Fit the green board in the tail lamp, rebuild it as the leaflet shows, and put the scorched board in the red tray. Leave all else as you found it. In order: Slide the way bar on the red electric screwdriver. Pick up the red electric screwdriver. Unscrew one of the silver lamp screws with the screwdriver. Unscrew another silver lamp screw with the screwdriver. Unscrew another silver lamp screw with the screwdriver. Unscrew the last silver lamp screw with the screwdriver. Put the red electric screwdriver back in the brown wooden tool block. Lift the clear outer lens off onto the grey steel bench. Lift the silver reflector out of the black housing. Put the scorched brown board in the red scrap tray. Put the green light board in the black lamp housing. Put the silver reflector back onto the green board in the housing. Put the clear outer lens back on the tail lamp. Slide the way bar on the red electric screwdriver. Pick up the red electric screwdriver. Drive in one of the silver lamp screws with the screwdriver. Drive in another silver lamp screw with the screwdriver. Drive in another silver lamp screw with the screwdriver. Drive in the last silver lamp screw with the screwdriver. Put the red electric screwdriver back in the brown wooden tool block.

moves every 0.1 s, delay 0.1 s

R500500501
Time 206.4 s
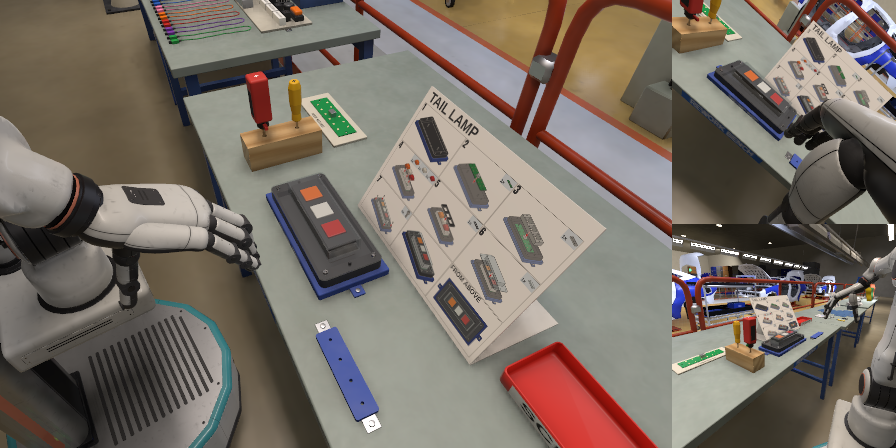C546 R442620349500600500583500556137t521485675i530648677m506649678r482650673l460647646e349565403

R503501509500501501500t500506501i500494501m500494500r500494500l500496502
R509502521501502502500t500511501i500489501m500488500r500488500l500492504
R514503533501503503500t500511501i500488500m500488500r500488500
R518504542501504503500t500512500i500489500m500488500r500488500
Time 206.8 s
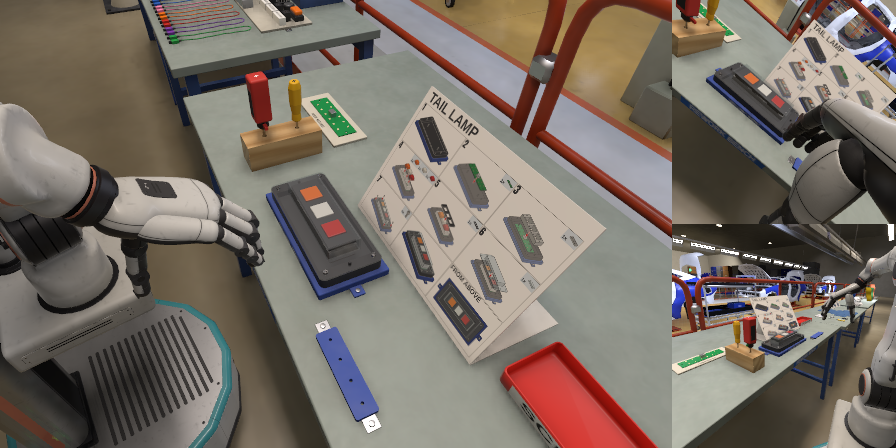C546 R444621355498600501584502554125t521493677i530639678m506640678r482640673l460641649e348565404

R519505547502505503500t500512500i500488500m500488500r500488500l501497502
R519505548502505503500t500512500i500488500m500488500r500488500l501496502
R518505548502504503500t500512500i500489500m500488500r500488500
R516505548503504503500t500511500i500488500m500488500r500488500l500494503
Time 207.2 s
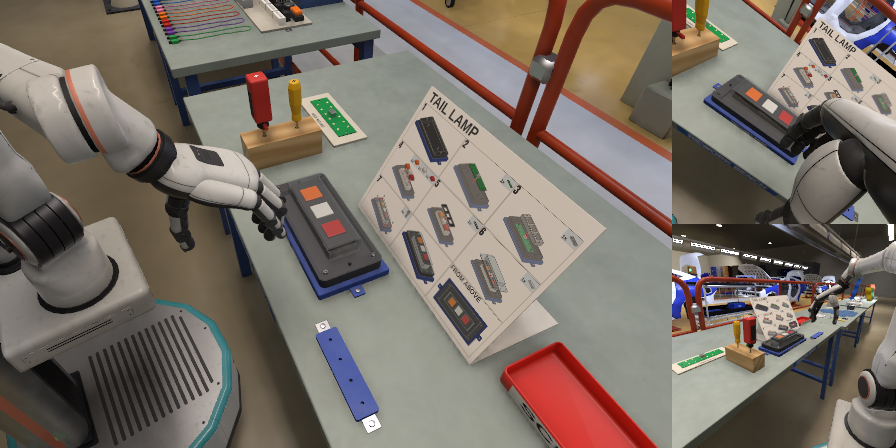C546 R452624375491600503588507548095t521508677i530623678m506625678r482625673l461636651e344565406

R514505549503505503500t500510500i500488500m500488500r500488500l500492503
R511505550503505502500t500510500i500488500m500488500r500488500l500491503
R508505551503505502500t500509500i500495500m500489500r500490500l500490501
R506506551503505503500t500509500i500495500m500495500r500495500l499492500
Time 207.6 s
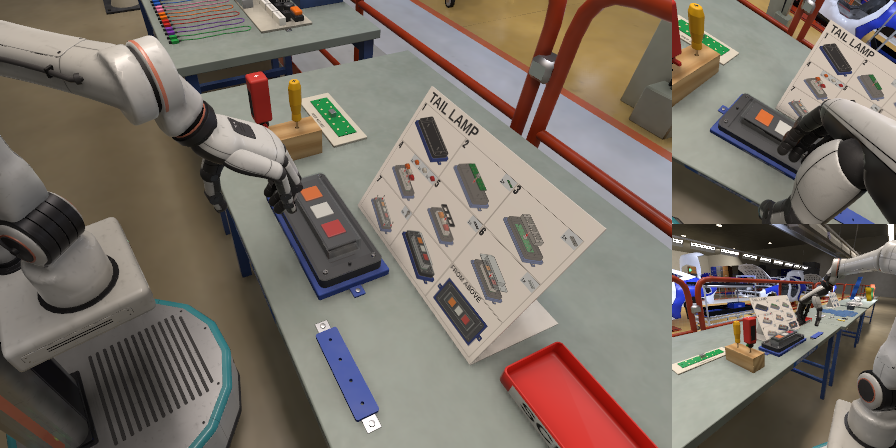C546 R457626397485599507590511542066t521521677i530608678m506609678r482609673l462623656e342565405

R503506550503505503500t500501500r500497500l500491499
R501505550503505503500t501513498i500489499m500496499l500490499
R498505550503505503500t500502500i500498500m500499500l500500499
R495506550503505503500t500509498i500495499m500496499l500498500
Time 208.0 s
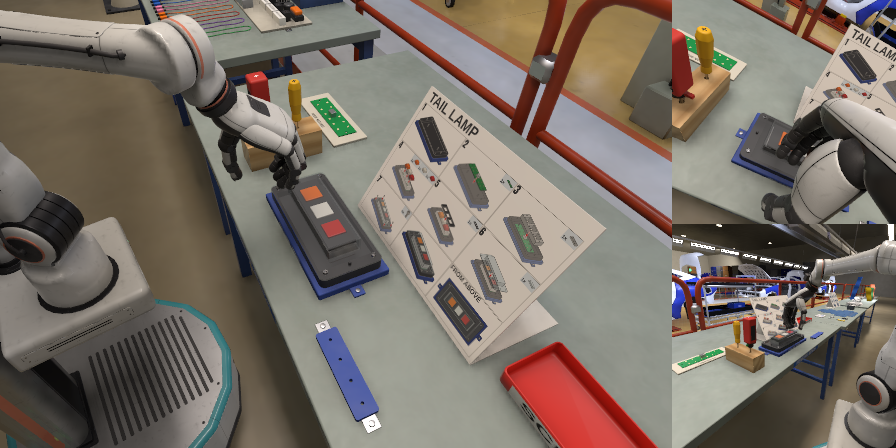C546 R458629419479597511592516535049t522532676i530601678m506603677r482605673l461611655e340566403

R493506550503505503500t499496501i500504501m500501501l500496500
R491505550503505504500i500503500m500501500
R490505549503505504500l500497500
R489506549503505504500i500501500
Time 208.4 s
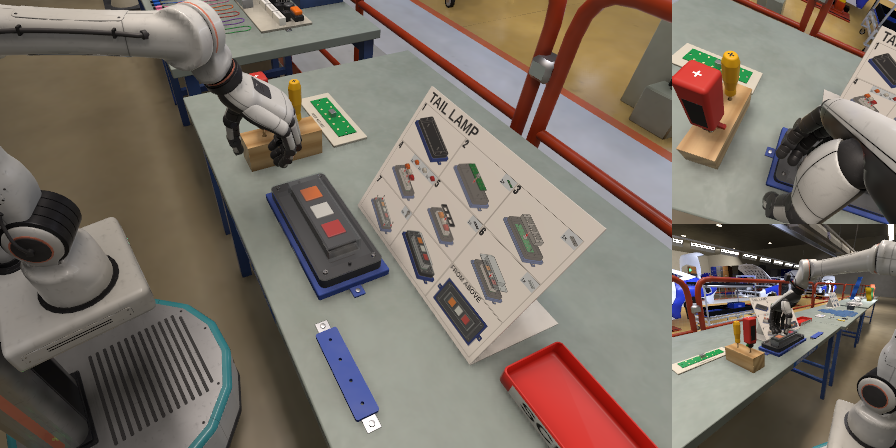C546 R454631441474595515593521529053t521530677i530603678m506604678r482605673l461608655e339566401

R490505544503504503500
R492504534502503502500
R494502521502502501500
R498501508
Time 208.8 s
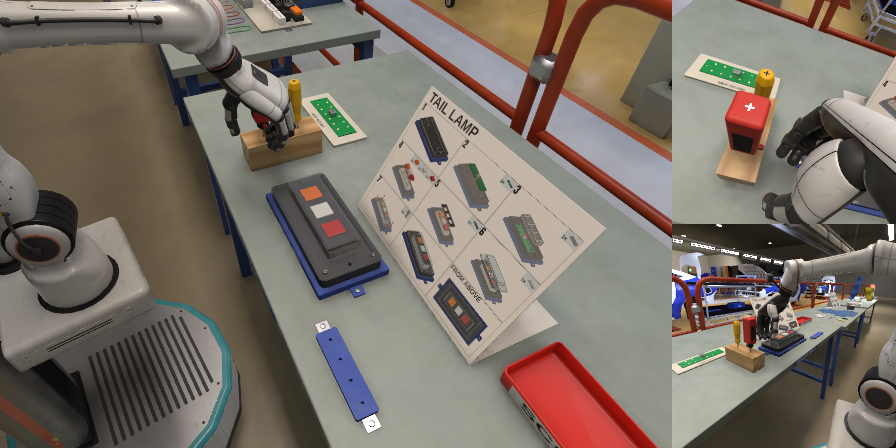C546 R450633459470594518594525524054t521529677i530604678m506604678r482605673l461608655e341565399

hold
hold
hold
hold
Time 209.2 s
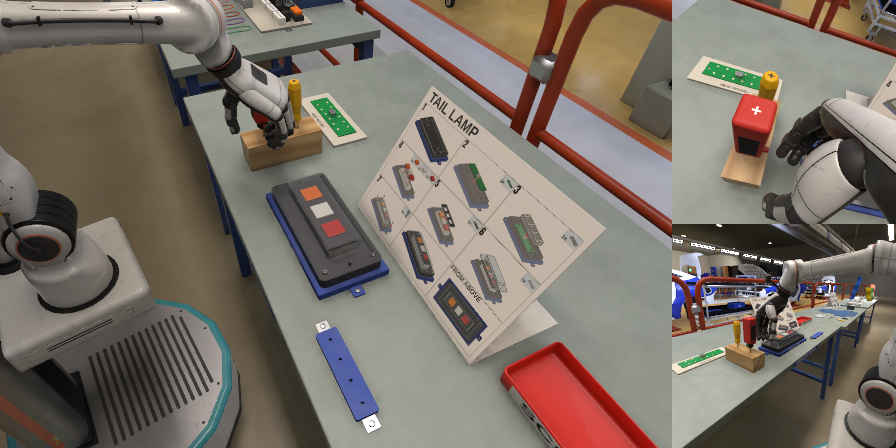C546 R449634460470593520594525524054t521529677i530604678m506604678r482605673l461608655e341565399

hold
R499499499
hold
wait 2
R500502504500500501500
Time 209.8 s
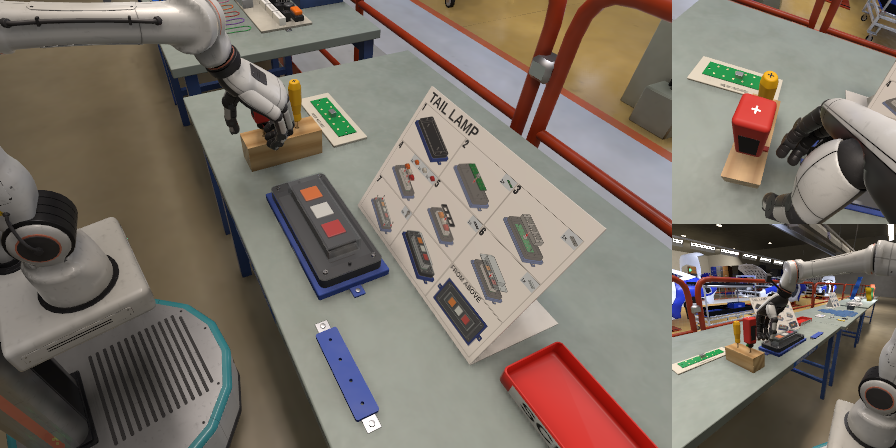C546 R449634460471593520594525524054t521529677i530604678m506604678r482605673l461608655e341566399

R499504509
R498505509
R497504508
R497502506
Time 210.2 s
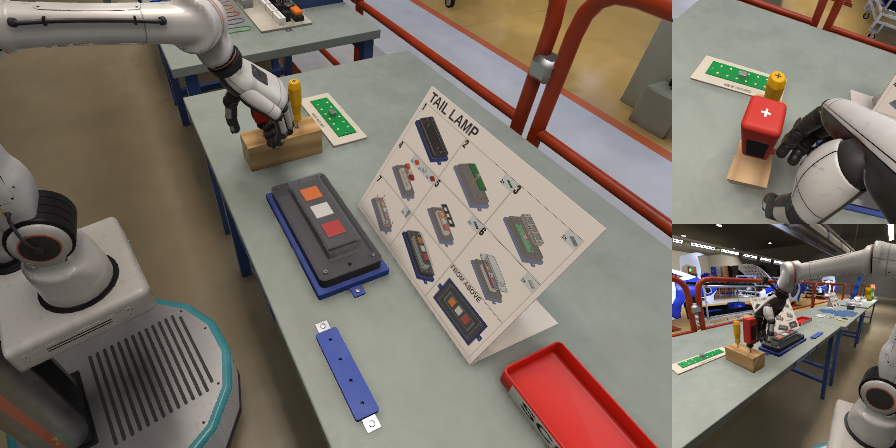C546 R449635463470593520594526524054t521529677i530604678m506604678r482605673l461608655e342565399

R497501505
R497501505
R497502505
R498501503
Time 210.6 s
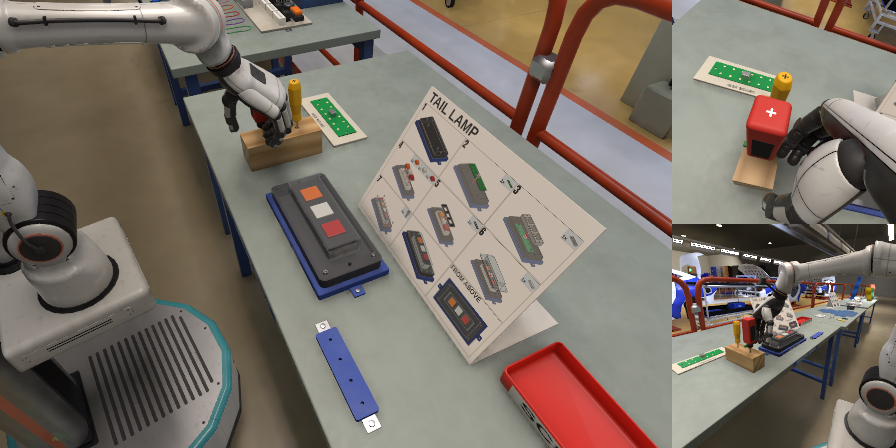C546 R448636465470593520594525523054t521529677i530604678m506604678r482605673l461608655e342565399

hold
hold
R504496490
R509492483500500499500t500497500i501503500m500502500r500503500l500503500
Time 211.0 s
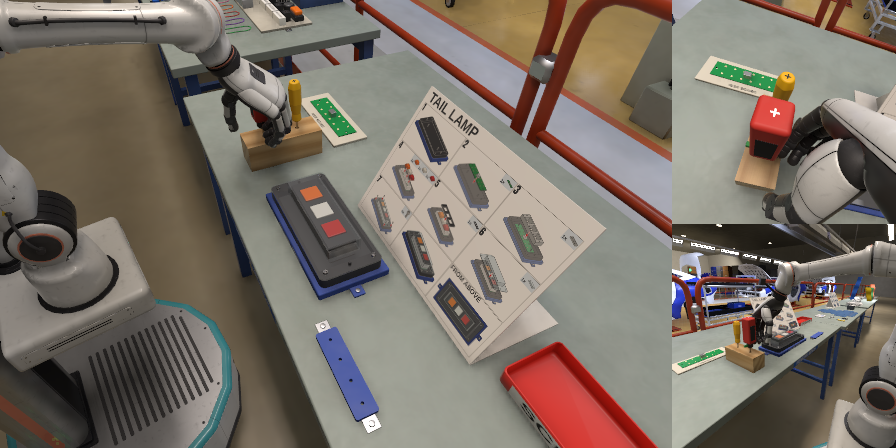C546 R447636465470593520594525524054t521529677i530604678m506604678r482605673l461608655e342565399

R511484492498497495500i500503500m500503500
R511477505495494491500
R511474512493492489500
R510475515493491488500
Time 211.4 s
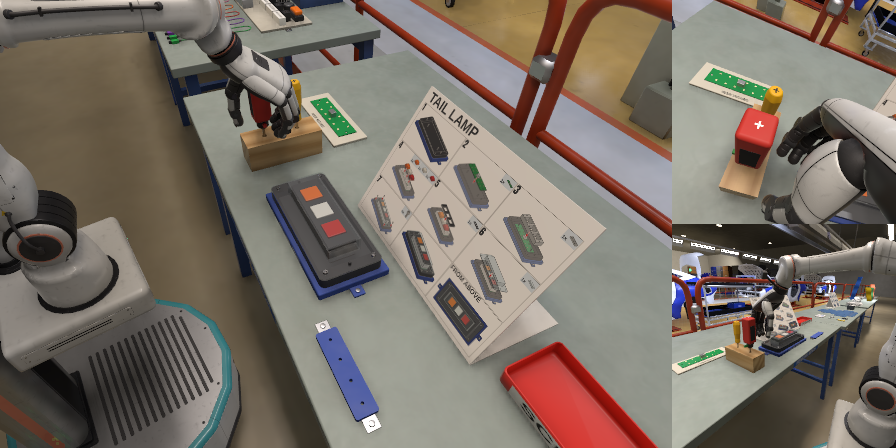C546 R453629463478596514594518528059t521527677i530607678m506607678r482608673l461610655e343565399

R501484522494492488500
R492494528494492488500
R489503528495493489500
R490507524497495492500
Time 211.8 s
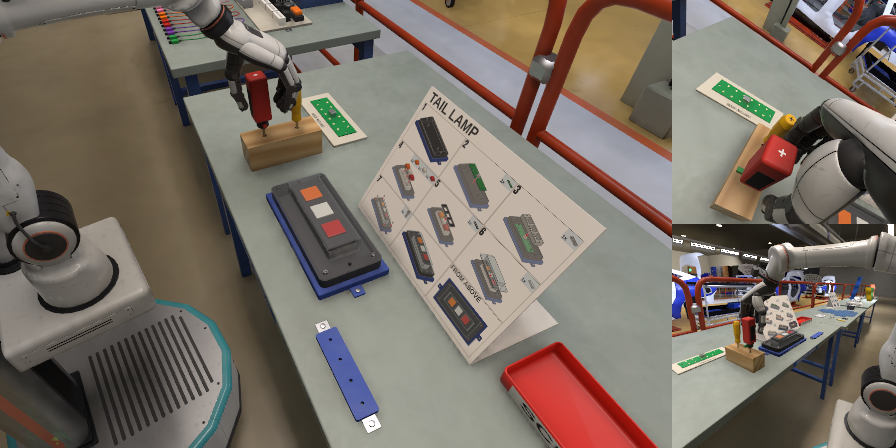C546 R453623473494600502592504539060t521526677i530607678m506607678r482608673l461610655e343565398

R494506513499497496500
R498502503
hold
R500499499
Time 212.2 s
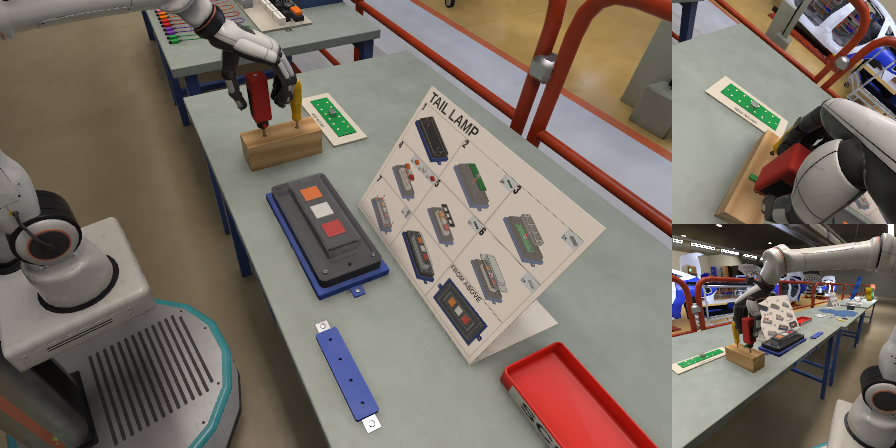C546 R452625478500600499591500542060t521526677i530607678m506607678r482608673l461610655e343566397

Rt500503500i500497500m500498500r500497500l500498500
R500499499t501505500i500498500m500499500r500496500l500496500
R500498498t501514498i500493499m500497500r500494500l500494500
R500498498t500504500i500496500m500496500l500497500
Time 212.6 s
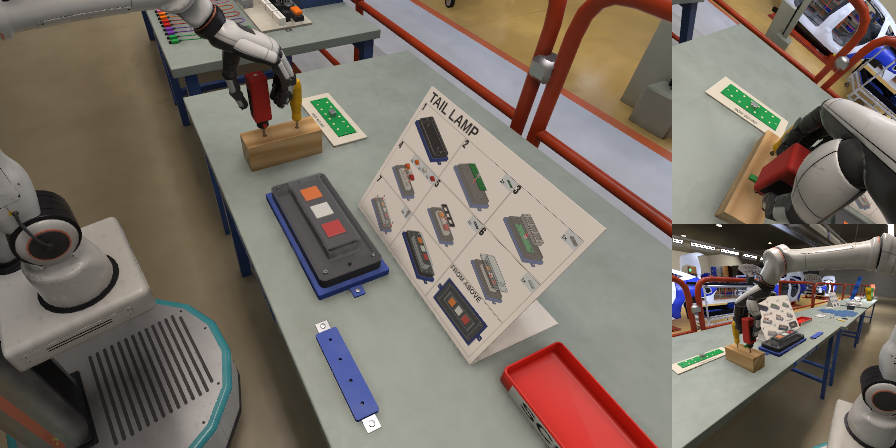C546 R452625478500600500591500542054t521530677i530605678m506606678r482604673l461607655e342566396

Rt500503500i500495500m500496500r500495500l500495500
Rt500495501i500497501m500496501r500495500l500495500
Ri500495500m500496500r500495500l500495500
Rt500497500i500495500m500495500r500495500l500495500
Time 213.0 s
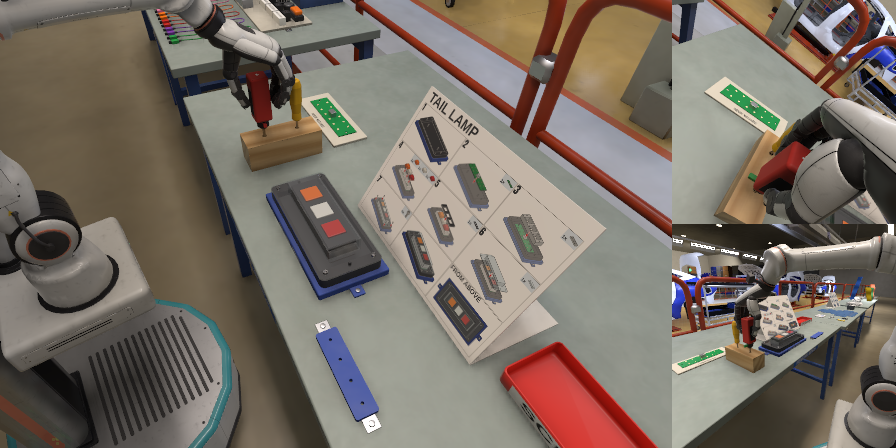C546 R452625477500600500591500542045t522533677i530599678m506601678r482598673l461601655e342566396

Ri500494500m500494500r500495500l500495500
Ri500499500m500495500r500495500l500495500
Rm500495500r500495500l500495500
Rt500503500i500497500m500499500r500496500l500495500
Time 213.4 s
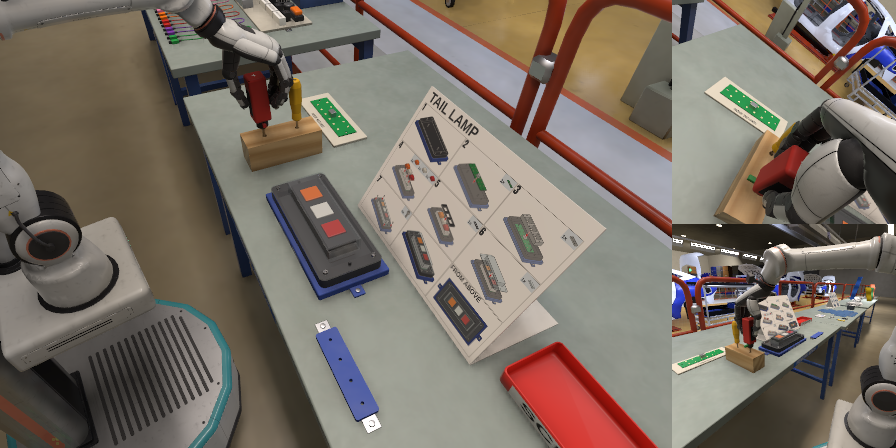C546 R452625477500600500591500542042t522532676i530595678m506595678r482591673l461595655e342566396

Rt501516497i500489498m500496498l500497500
Rt502530492i500483495m500492497
Rt503538488i499478493m500489496
hold
Rt504538488i499476493m501487496r500498500l500498500
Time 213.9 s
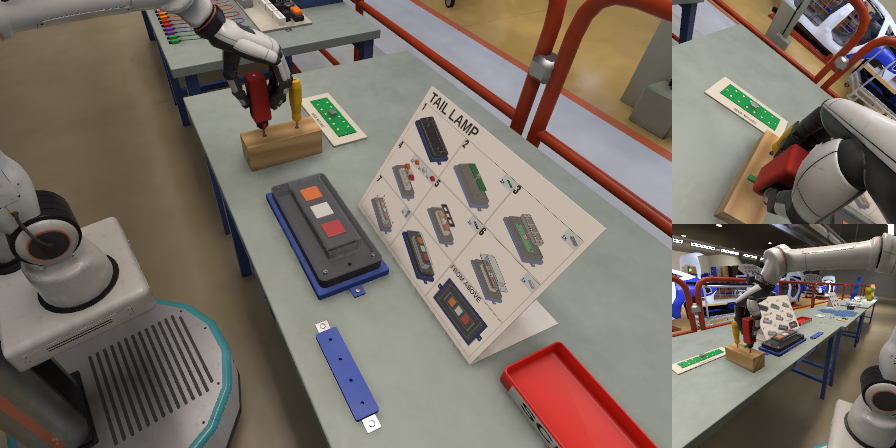C546 R452625477500600500591500542036t521536676i530593678m505594678r482588673l461591655e342566396

Ri499476492
hold
R500498499
R500489499
R500479499
R500471499
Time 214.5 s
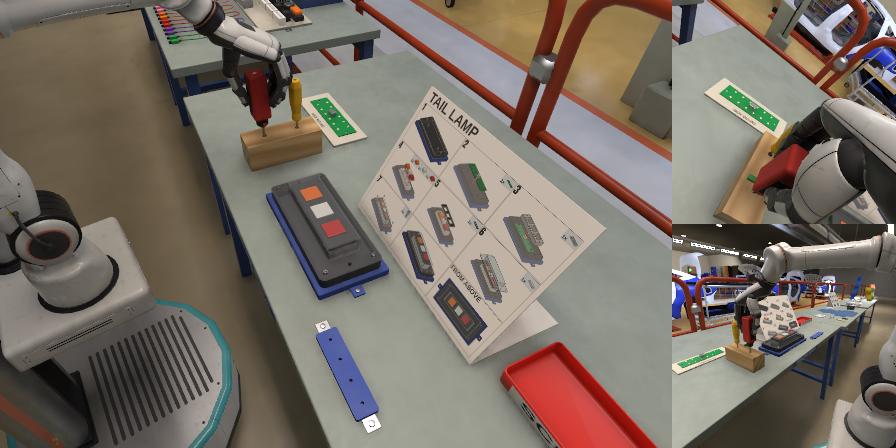C546 R452622477500600500591500542036t521536676i530593679m506594678r482586673l461589655e342566396

R500468499
R500468500
R500469498
R504473485
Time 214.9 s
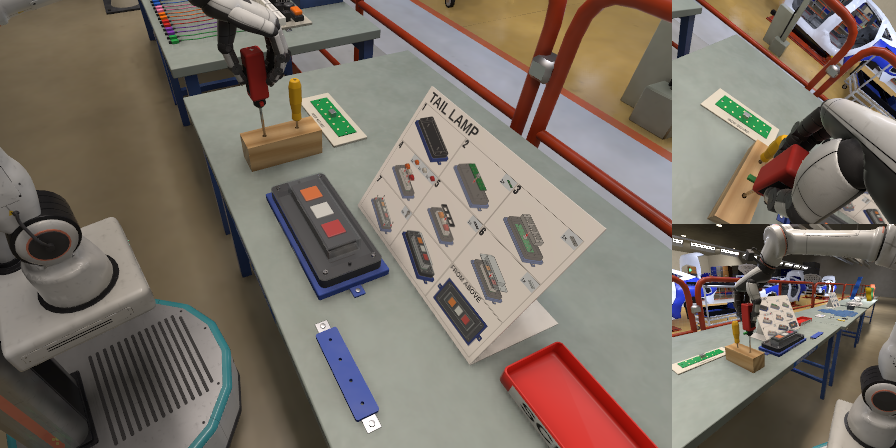C546 R452609477500600500591500542036t521536676i530593679m506594678r482586673l461589655e343565397

R508477471
R510489460501500501500
R511501455
R512507452
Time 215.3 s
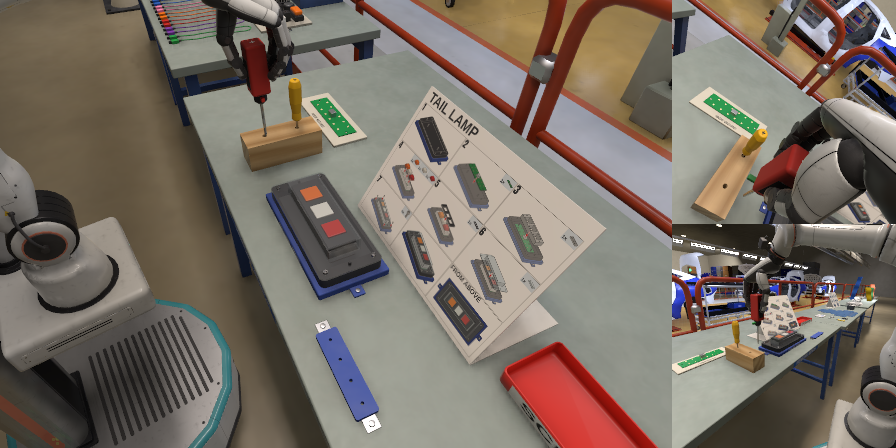C546 R455602464499600501591501542036t522536676i530593679m506594678r482586673l461589655e342566397

R512507453500500500500
R511508453500500500500
R510509456500500500500
R508509466
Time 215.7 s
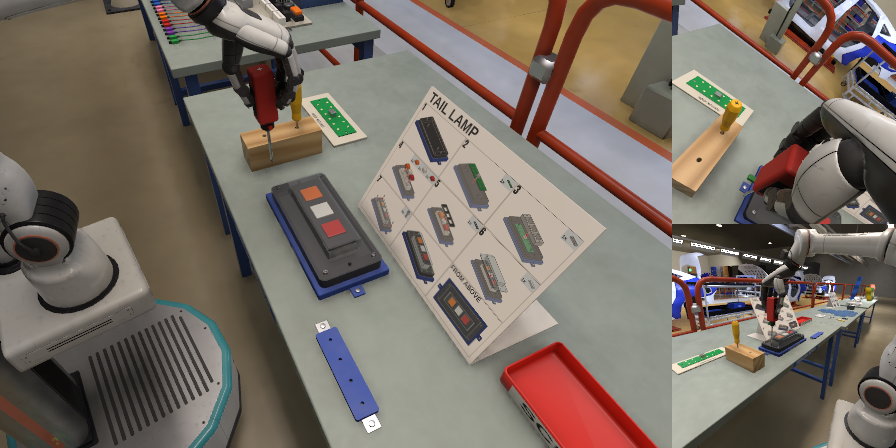C546 R461606444499600502590500543036t522536676i530593679m506594678r482586673l461589655e337566399

R505510479
R502506490
hold
R500499500
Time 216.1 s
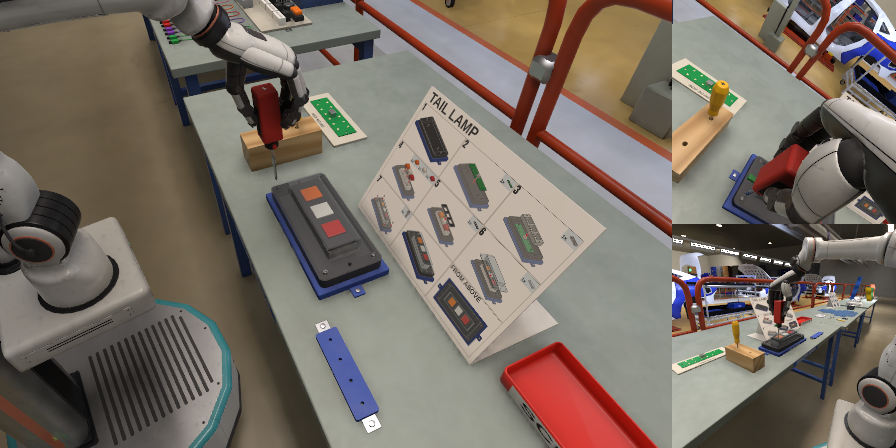C546 R463610436499600502590500543036t522536676i530593679m506594678r482586673l461589655e336566400

hold
hold
hold
R500503498
R501507497
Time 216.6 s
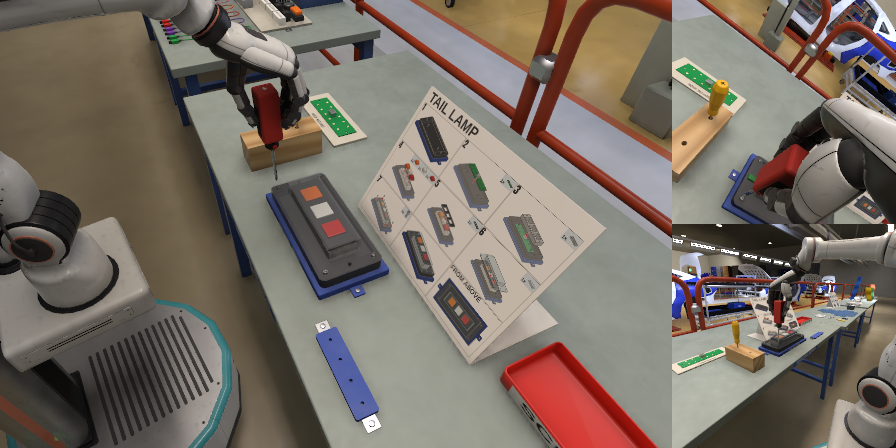C546 R463610436499600502591500542036t522536676i530593679m506594678r482586673l461589655e336566400

R501508498
R500507499
R499508500
R500507500
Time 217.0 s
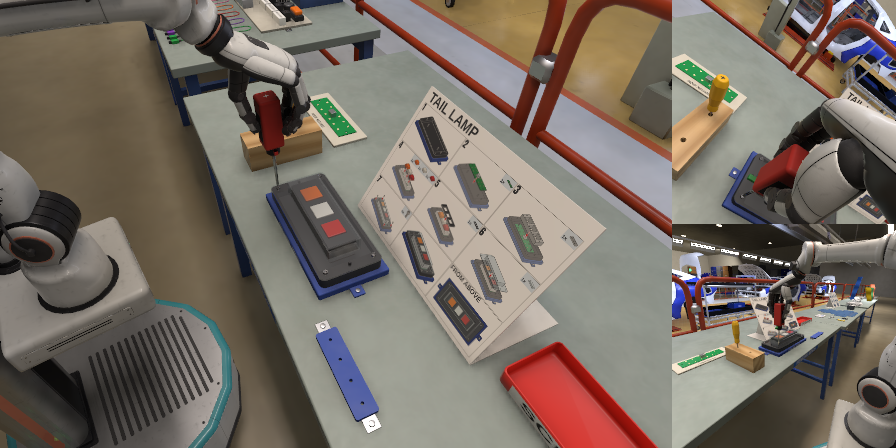C546 R463614435499600502591501543036t522536676i530593679m506594678r482586673l461589655e336566400

R500507500
R499509499
R499510500
R500509500
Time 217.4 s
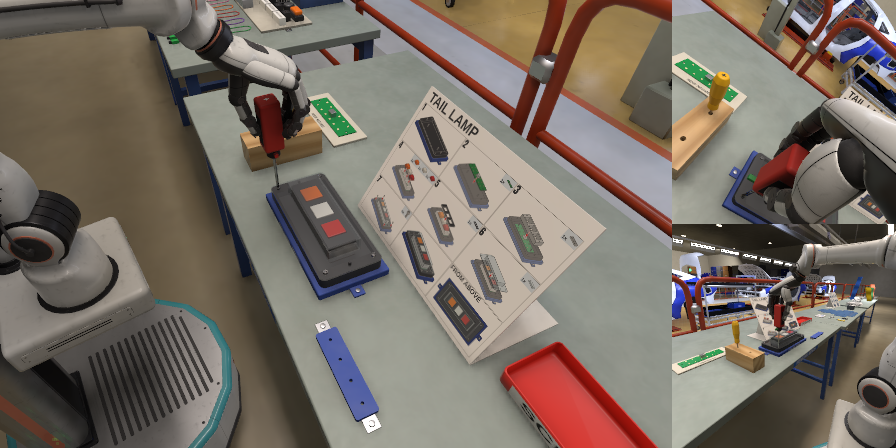C546 R463615435499600502591500542036t522537676i530593678m506594678r482586673l461589655e336566400

R500509500500500501500
hold
hold
hold
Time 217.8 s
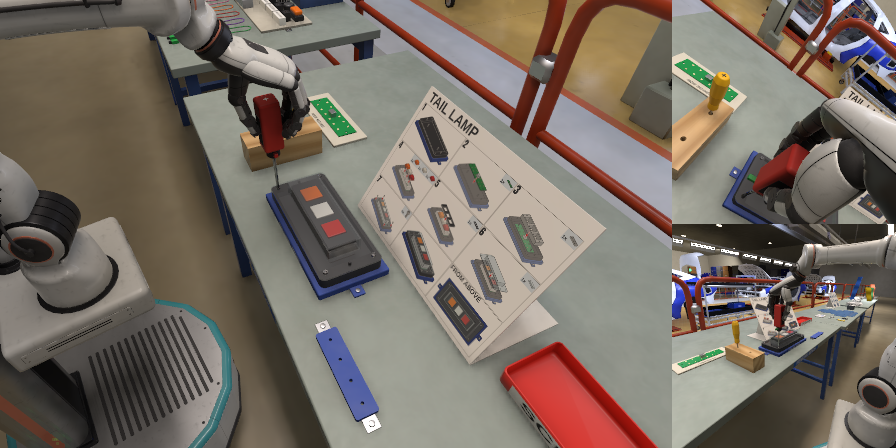C546 R463615435499600502591500542036t522537676i530593678m506594678r482586673l461589655e336566400

R500509500
hold
R500509500
hold
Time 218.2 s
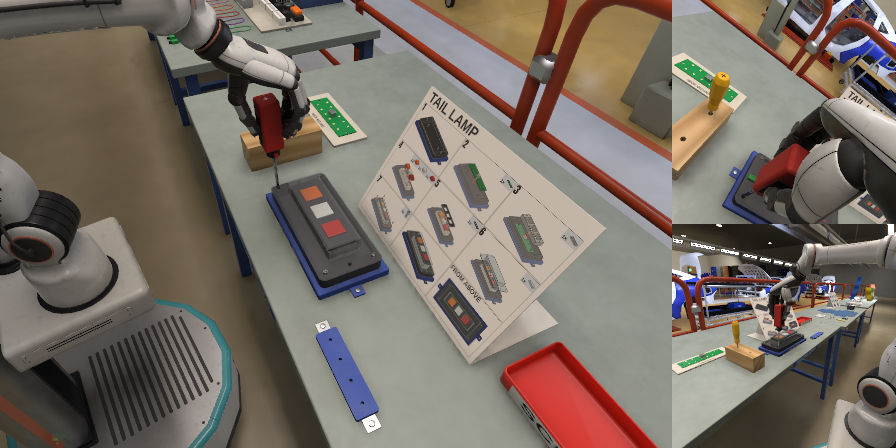C546 R463615435500600502591500542036t522537676i530593678m506594678r482586673l461589655e336566400

hold
R500509500
hold
hold
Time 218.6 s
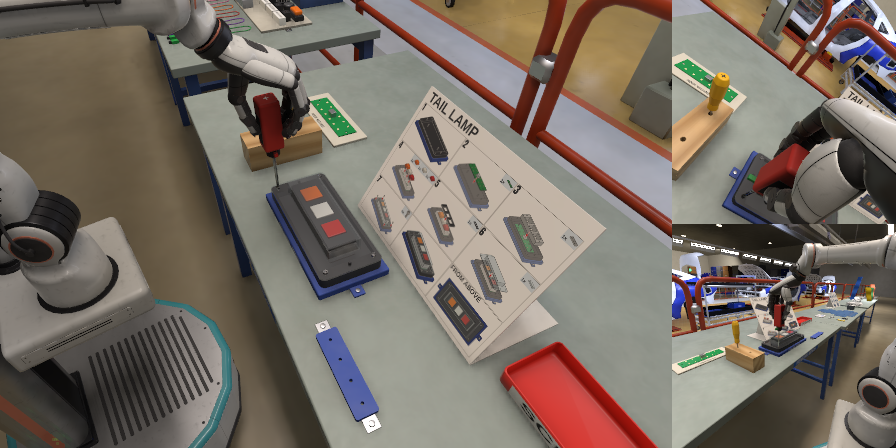C546 R463615435499600502591500542036t522537676i530593678m506594678r482586673l461589655e336566400

R500509499
hold
R500509500
hold
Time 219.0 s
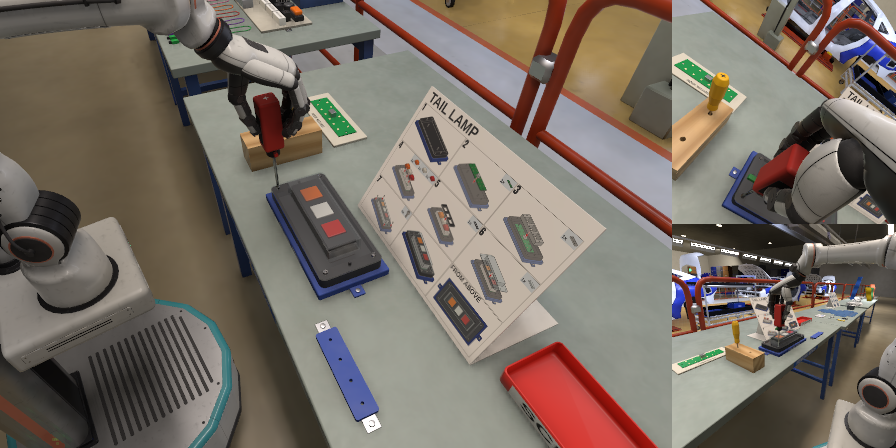C546 R463615435500600502591500542036t522537676i530593678m506594678r482586673l461589655e336566400

R500509500
hold
R500509500
hold
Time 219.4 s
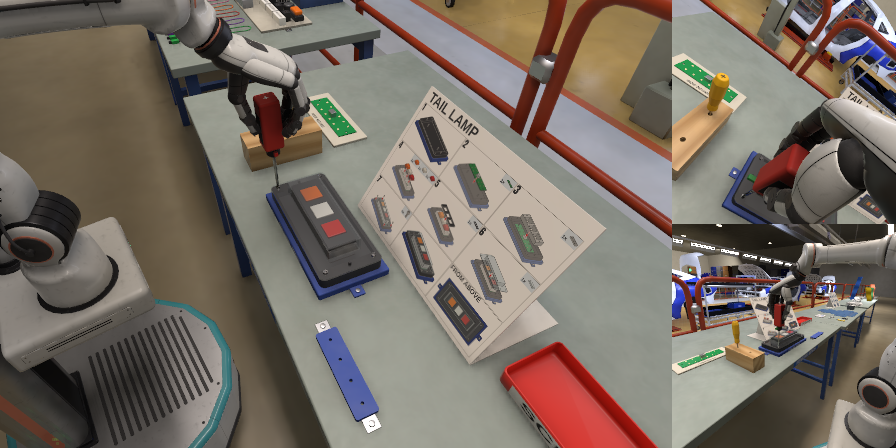C546 R463614435499600502591500542036t522537676i530593678m506594678r482586673l461589655e336566400

R500509500
hold
hold
hold
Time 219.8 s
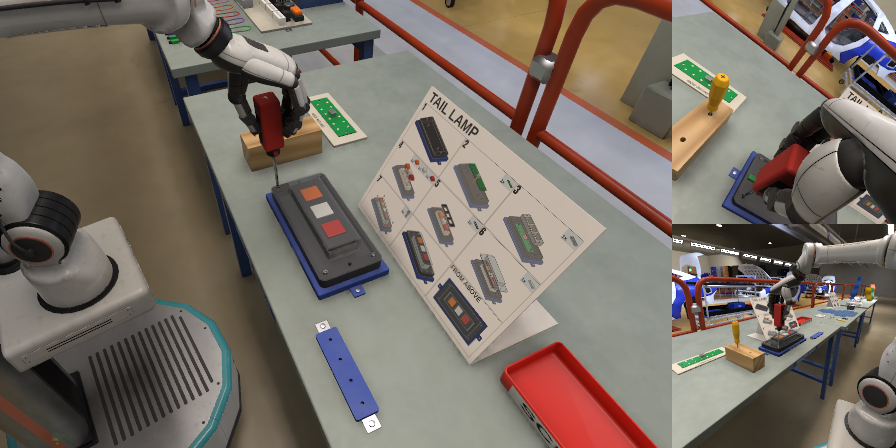C546 R463614435499600502591500542036t522537676i530593678m506594678r482586673l461589655e336566400

hold
R500500500
R501491498
R505482488
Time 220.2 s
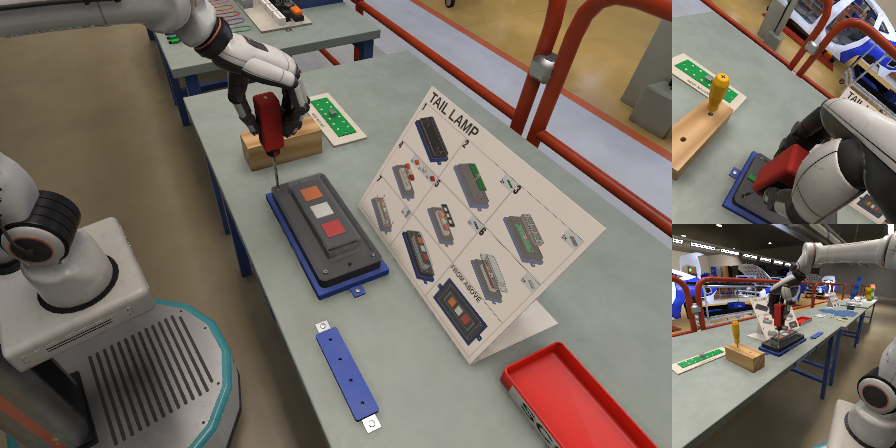C546 R463614435499600502591500542036t522536676i530593678m506594678r482586673l461589655e336566400

R510477477
R515485465
R519494458
R521498454
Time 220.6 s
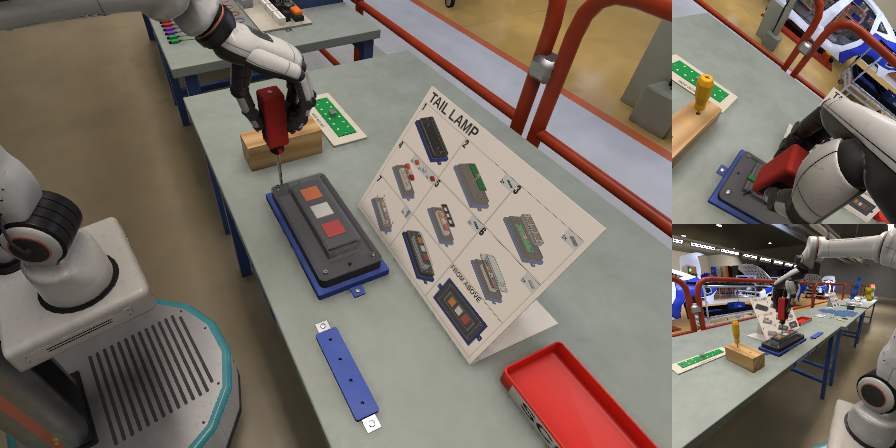C546 R468607426499600502591500543036t522536676i530593678m506594678r482586673l461589655e340566402

R520499454
R519499455499501500500
R520499455
R520500455
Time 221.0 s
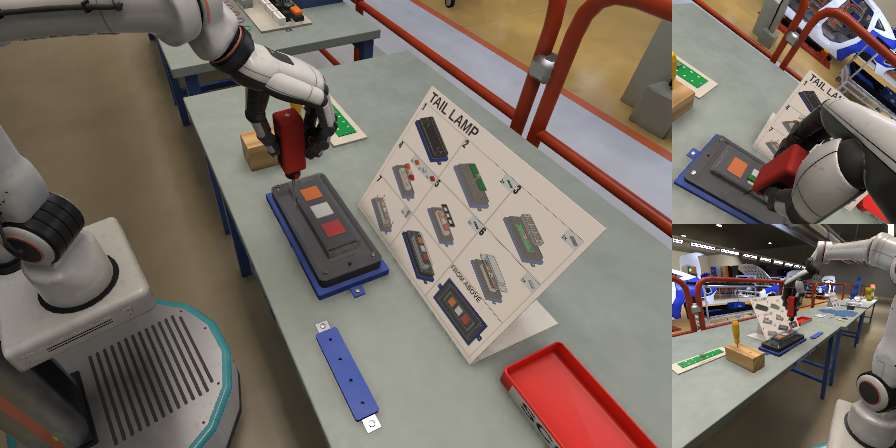C546 R477607406499600502591500542036t522536676i530593678m506594678r482586673l461589655e351565402

R519500456
R519500456
R518501458499500500500
R514505468
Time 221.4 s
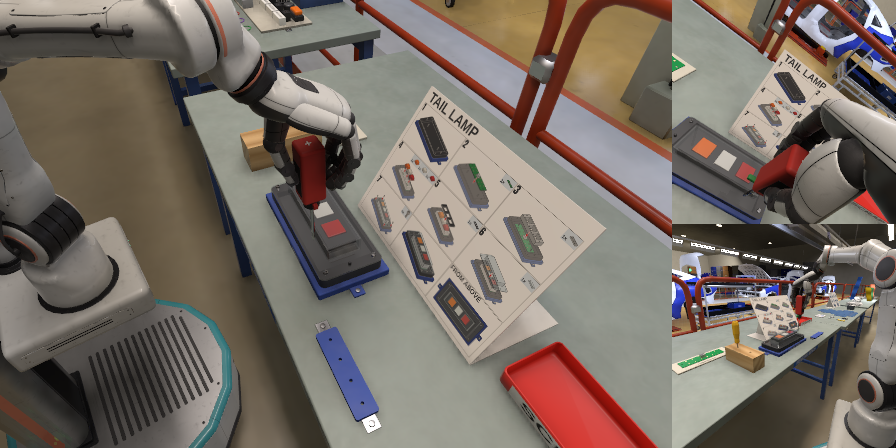C546 R486607387499600502591501542036t522536676i530593678m506594678r482586673l461589655e364566398

R509507480
R503504491
hold
R499498501
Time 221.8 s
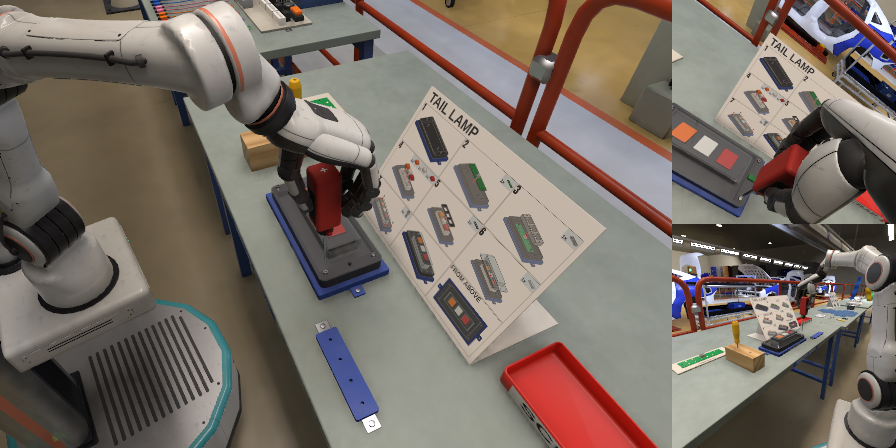C546 R491610376498600502591501542036t522536676i530593678m506594678r482586673l461589655e371568394

hold
hold
hold
R498498501
hold
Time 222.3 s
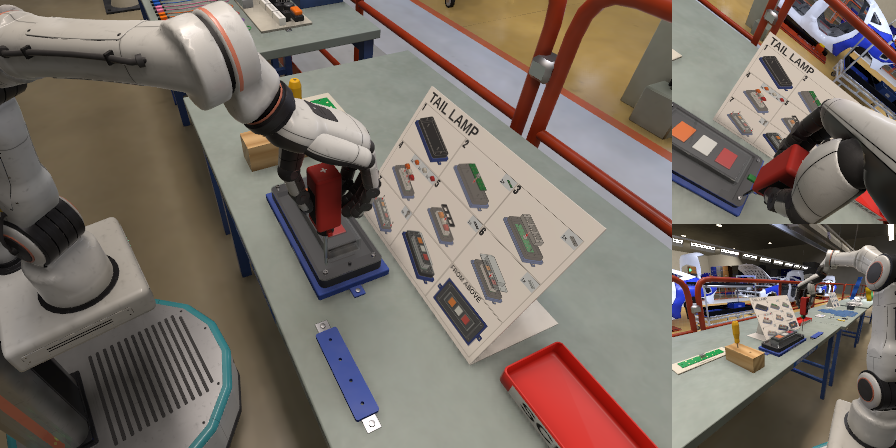C546 R491610376498600501591501542036t522536676i530593678m506594678r482586673l461589655e371568394

hold
hold
R499503501
R498508501
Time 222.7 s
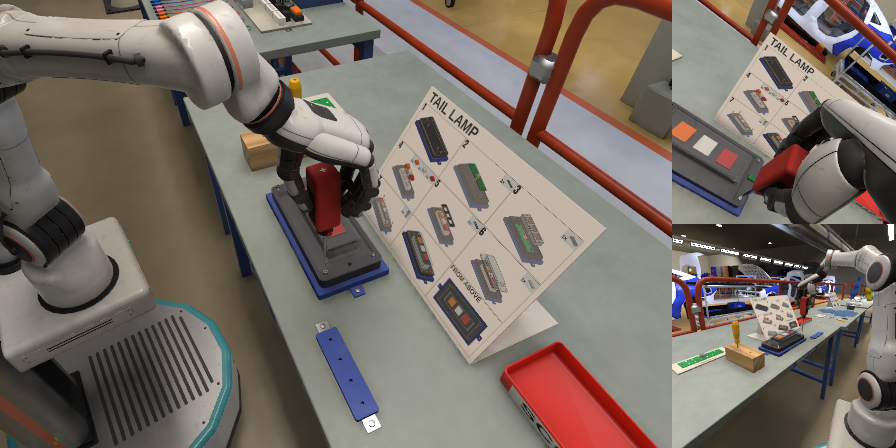C546 R491610377498600501591501542036t522536676i530593678m506594678r482586673l461589655e371568394

R498511500
R499511500
R499511500
R499510501
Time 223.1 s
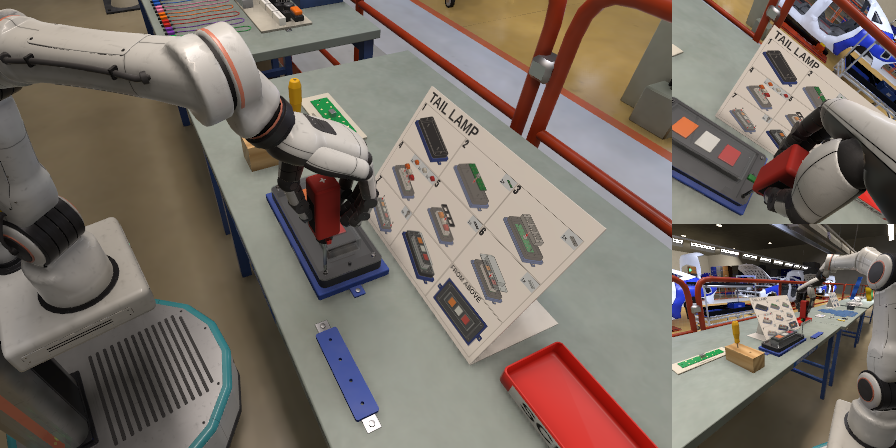C546 R491615377499600501591501542036t522537676i530593678m506594678r482586673l461589655e370568394

R499510500
hold
hold
hold
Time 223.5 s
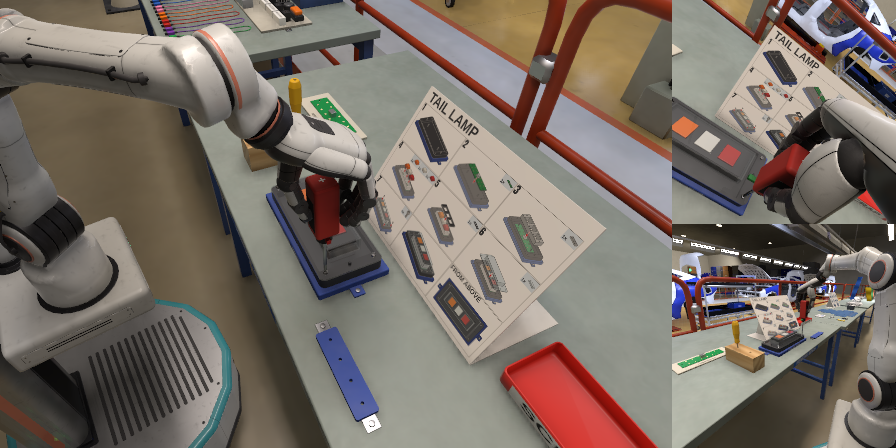C546 R490615377499600501591500542036t522537676i530593678m506594678r482586673l461589655e369567395

hold
R500509500
hold
R500509500500500501500
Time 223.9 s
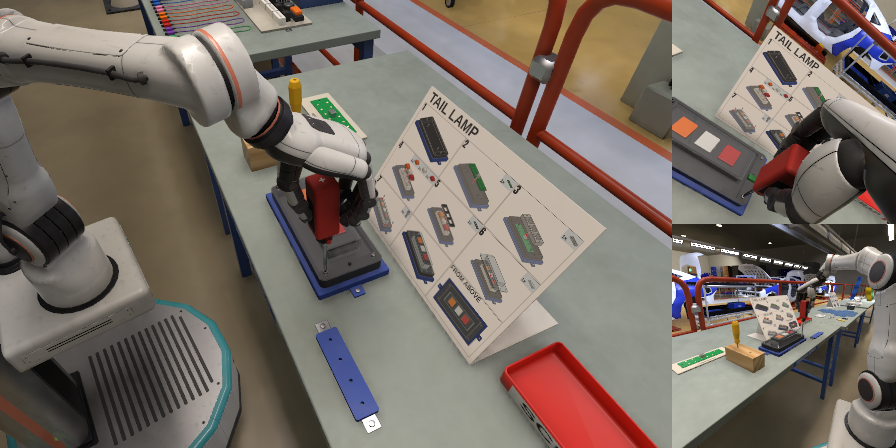C546 R490615377499600501591500542036t522537676i530593678m506594678r482586673l461589655e369567395

hold
hold
hold
hold
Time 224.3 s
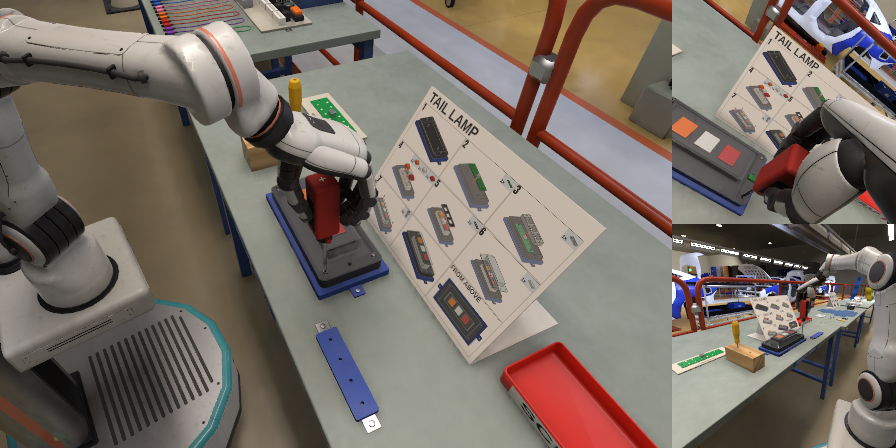C546 R490615377499600501591501542036t522537676i530593678m506594678r482586673l461589655e369567395

hold
R500509499
hold
hold
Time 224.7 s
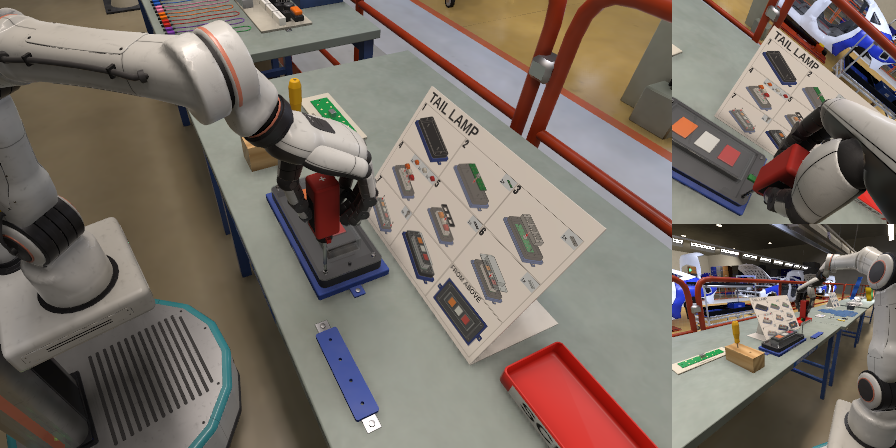C546 R491614377499600501591501542036t522537676i530593678m506594678r482586673l461589655e369567395

R499509500
hold
hold
hold
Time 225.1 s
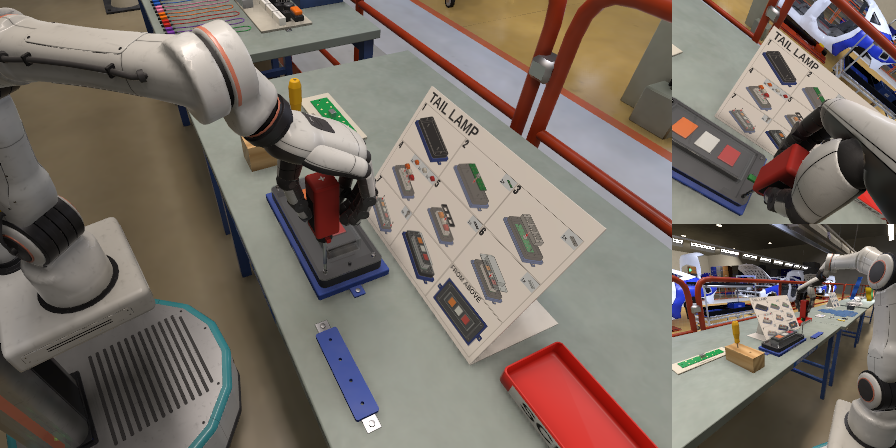C546 R490614377499600501591500542036t522537676i530593678m506594678r482586673l461589655e369567395

R500509500
hold
hold
hold
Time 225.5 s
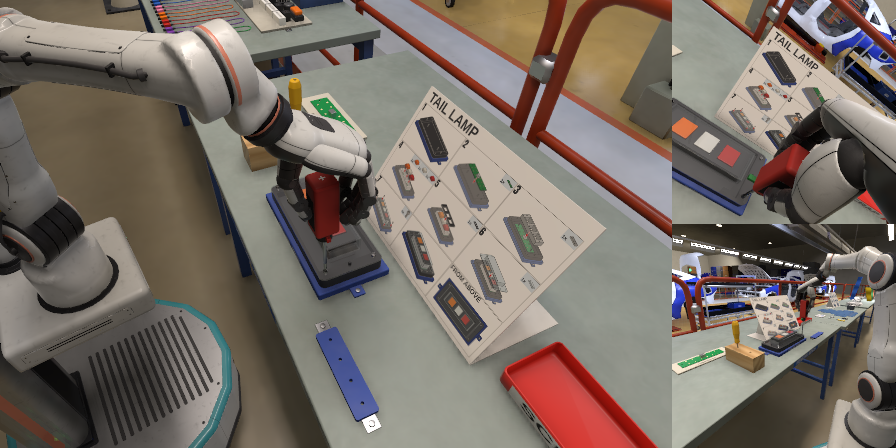C546 R490614377499600501591500542036t522537676i530593678m506594678r482586673l461589655e369567395

hold
hold
hold
R500500500
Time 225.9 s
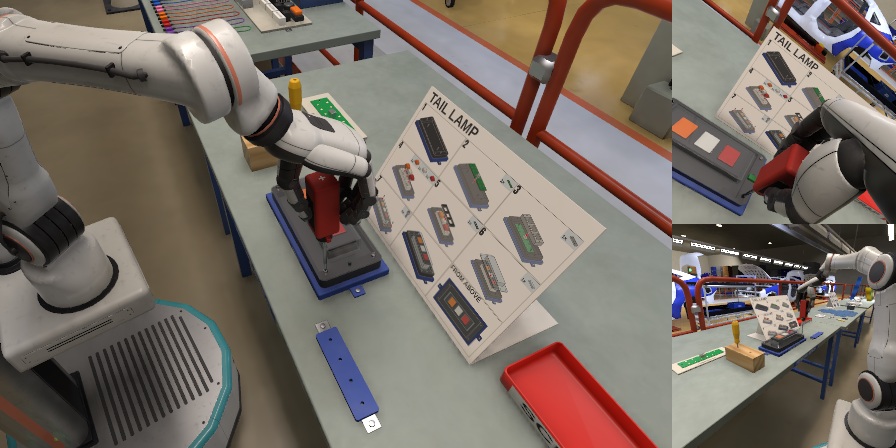C546 R490614377499600501591500542036t522537676i530593678m506594678r482586673l461589655e369567395

R502491501
R513482506
R526477513
R538486518499500500500
